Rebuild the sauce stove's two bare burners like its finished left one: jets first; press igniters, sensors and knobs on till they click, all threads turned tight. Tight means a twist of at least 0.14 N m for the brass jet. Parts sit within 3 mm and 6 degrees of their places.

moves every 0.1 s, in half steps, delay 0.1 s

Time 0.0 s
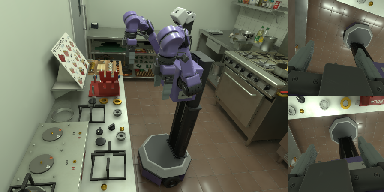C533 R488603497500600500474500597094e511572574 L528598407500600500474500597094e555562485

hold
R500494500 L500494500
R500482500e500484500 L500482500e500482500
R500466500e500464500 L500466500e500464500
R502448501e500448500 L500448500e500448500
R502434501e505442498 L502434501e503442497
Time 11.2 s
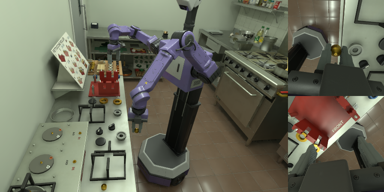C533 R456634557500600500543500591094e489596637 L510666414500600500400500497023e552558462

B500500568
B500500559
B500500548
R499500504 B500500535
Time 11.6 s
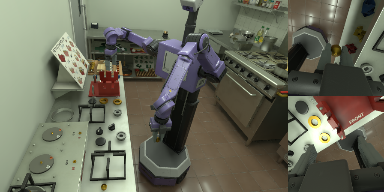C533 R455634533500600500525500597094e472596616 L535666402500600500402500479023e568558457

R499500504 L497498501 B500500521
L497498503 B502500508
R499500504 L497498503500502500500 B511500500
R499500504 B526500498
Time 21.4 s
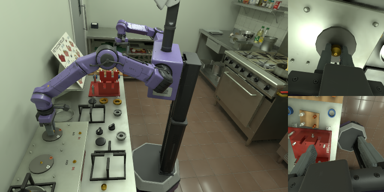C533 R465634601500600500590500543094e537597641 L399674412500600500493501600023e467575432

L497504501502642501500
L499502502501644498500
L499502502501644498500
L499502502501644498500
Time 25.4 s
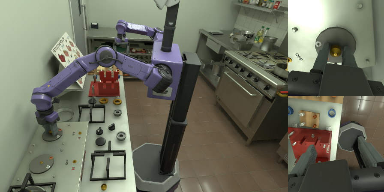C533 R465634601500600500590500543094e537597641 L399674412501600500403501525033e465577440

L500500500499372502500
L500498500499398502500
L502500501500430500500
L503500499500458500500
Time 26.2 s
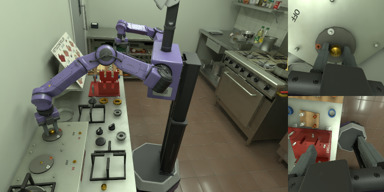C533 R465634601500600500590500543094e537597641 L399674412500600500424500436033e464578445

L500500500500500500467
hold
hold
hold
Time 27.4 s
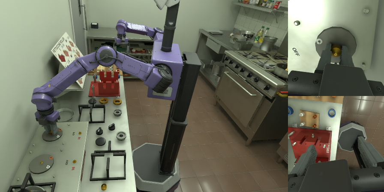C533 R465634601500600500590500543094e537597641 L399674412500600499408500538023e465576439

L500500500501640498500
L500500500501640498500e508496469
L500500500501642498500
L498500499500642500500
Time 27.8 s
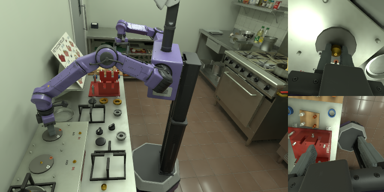C533 R465634601500600500590500543094e537597641 L399674412500600500455501589023e466575435

L498500499502642501500
L498500499502640501500
L498500499500640500500
L500498500501640498500
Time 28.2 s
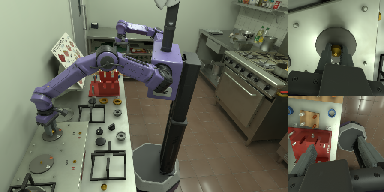C533 R465634601500600500590500543094e537597641 L399674412500600499534500594023e467575429

L500498500503642499500
L500498500503642499500
L500498500503642499500
L500498500502640501500
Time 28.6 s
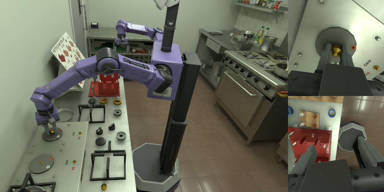C533 R465634601500600500590500543094e537597641 L399674412500600500595500530023e470576420

L500498500500640500500
L500498500500640500500
L500498500500618500500
L500498500501574498500
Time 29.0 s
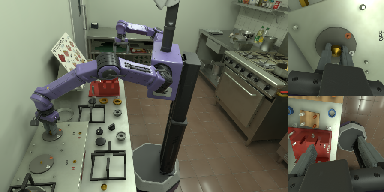C533 R465634601500600500590500543094e537597641 L399674412500600499592500462023e471577415

hold
hold
L500498500500502500500
hold
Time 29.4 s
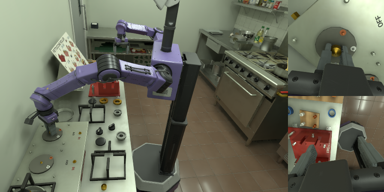C533 R465634601500600500590500543094e537597641 L399674412500600500581500442023e472579413

hold
L500498500500500500511
hold
hold
hold
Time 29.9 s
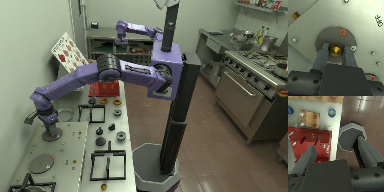C533 R465634601500600500590500543094e537597640 L399674412500600500581500442034e472579413

L500500500500496500500
L500502500500484500500
L500502500500464500500
L500502500500428500500
L500500500500394500500
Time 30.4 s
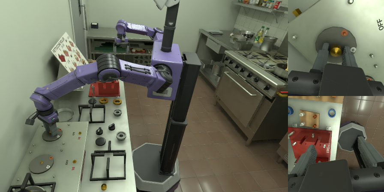C533 R465634601500600500590500543094e537597640 L399674412500600500587500451034e472579413

L500500500498370499500
L500500500498360499500
L500500500498358499500
L500498500500356500500
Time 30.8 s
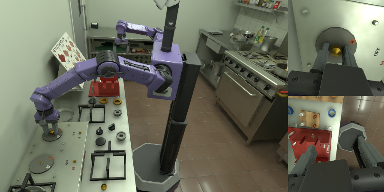C533 R465634601500600500590500543094e537597640 L399675412501600500598500522034e470577419

L500498500500358500500
L500500500499356502500
L502500501500358500500
L502500501498358499500
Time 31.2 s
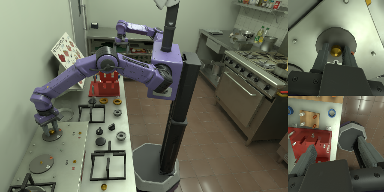C533 R465634601500600500590500543094e537597640 L398675412500600500550500586034e468575426

L500500500500358500500
L500500500498356499500
L500500500500356500500
L500500500500358500500e488506543
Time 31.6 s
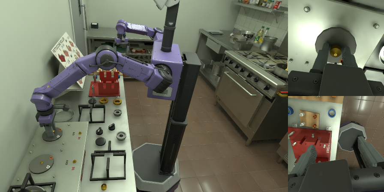C533 R465634601500600500590500543094e537597640 L399675412501600500471500596034e467575432

L501500498500358500500
L501500498498358499500
L500498500497356501500
L500500500497356501500
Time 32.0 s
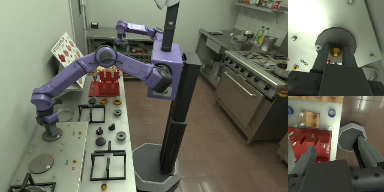C533 R465634601500600500590500543094e537597641 L399675412501600500410501544034e465576439

L500500500499356502500
L500500500500362500500
L500500500500386500500
L500500500500416500500
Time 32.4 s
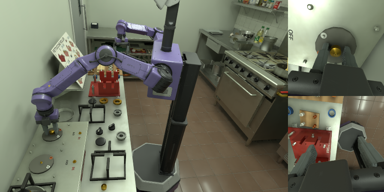C533 R465634601500600500590500543094e537597641 L399674412501600500409500458034e464578444

L500500500500446500500
L500500500500466500500
hold
hold
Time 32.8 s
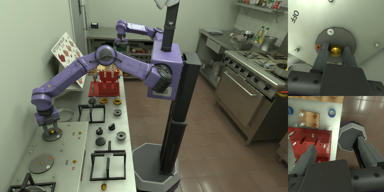C533 R465634601500600500590500543094e537597641 L399675412501600500423501437034e463579445

hold
L500498500500500500467
hold
hold
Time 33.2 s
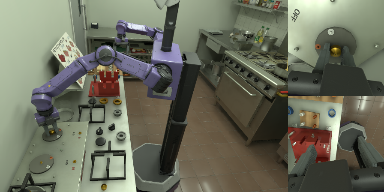C533 R465634601500600500590500543094e537597641 L399675412501600500424501435023e463579445

hold
L500498500499508502500
L500498500499544502500
L500498500500588500500e504494491
L500498500500622500500
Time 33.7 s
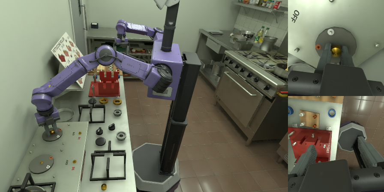C533 R465634601500600500590500543094e537597641 L399675412501600500420500440023e464578445

L500498500500638500500
L500498500502640501500
L500498500502642501500
L500498500503642499500
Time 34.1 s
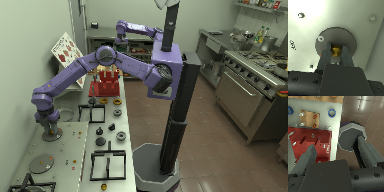C533 R465634601500600500590500543094e537597641 L399675412500600499400501509023e464577442

L500498500500642500500
L500498500500640500500
L500498500500640500500e507494471
L500498500503640499500
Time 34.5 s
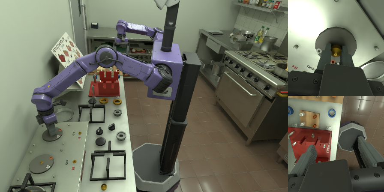C533 R465634601500600500590500543094e537597641 L399675412500600499438501578023e466575436

L500498500501642498500
L500498500501642498500
L500498500502642501500
L500498500502642501500
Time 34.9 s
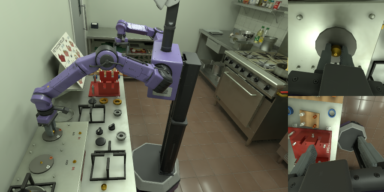C533 R465634601500600500590500543094e537597641 L399675412501600499514501599023e467575430

L500498500502640501500
L500498500501640498500
L500498500501640498500
L500498500501642498500
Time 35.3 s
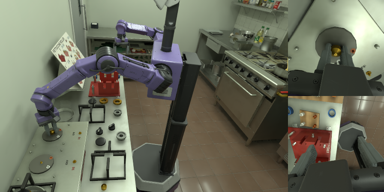C533 R465634601500600500590500543094e537597641 L399675412500600499582500558023e469575424

L500498500503642499500
L500498500503642499500
L500498500503634499500
L500498500500596500500
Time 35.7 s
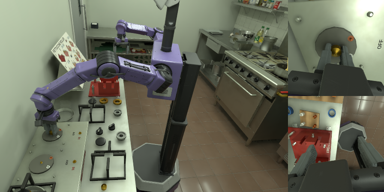C533 R465634601500600500590500543094e537597641 L399675412500600500598500480023e471577417

hold
hold
hold
L500496500500500500500
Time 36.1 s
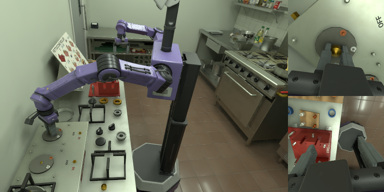C533 R465634601500600500590500543094e537597641 L399675412500600500581500442023e472579413

hold
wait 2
L500496500500500500510
hold
hold
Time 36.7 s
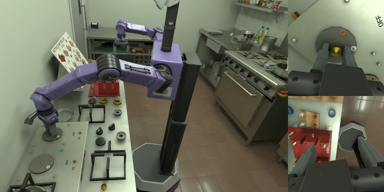C533 R465634601500600500590500543094e537597641 L399674412500600500581500442033e472578413

L500502500
L500502500500492500500
L500502500500478500500
L500502500500446500500
